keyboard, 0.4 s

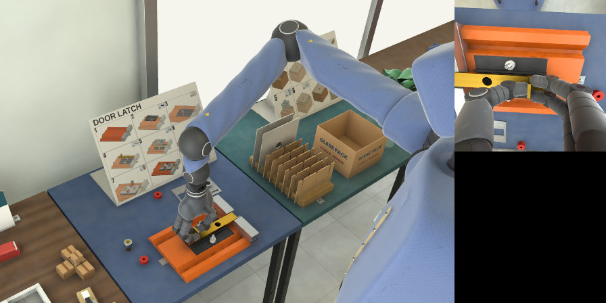R -10 1236 1088, 2 100 1, -78 2 -62, 0, tips 0 -12 158, 15 8 160, -15 9 160. Base. Camera 1283, 4 64 77, 100 -7 0

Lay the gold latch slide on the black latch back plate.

> f10
